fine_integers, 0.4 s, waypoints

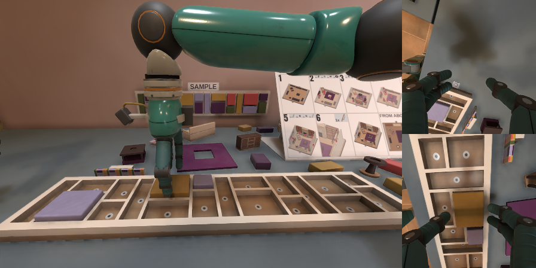R 445 10 58, 1 0 -100, 99 -11 1, 62, tips 0 -40 146, 12 39 147, -12 39 147. L 473 347 105, 2 0 -100, 97 25 2, 57, tips 0 38 145, 12 -37 146, -12 -37 146. Base. Camera 197 -14 228, 93 -14 -33, -15 -99 0
44492,979,5842,23395,20876,87,6233,0,-4042,14569,1151,3906,14675,-1151,3897,14682,47274,34717,10517,19207,24740,196,5743,0,3771,14531,1151,-3677,14634,-1152,-3687,14627,0,0,0

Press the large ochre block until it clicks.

44499,986,5619,23350,20834,188,3646,0,-2623,14575,1152,2514,14681,-1152,2505,14688,47264,34686,10510,19207,24739,197,5787,0,3796,14532,1151,-3697,14631,-1152,-3717,14628,2,-14,0
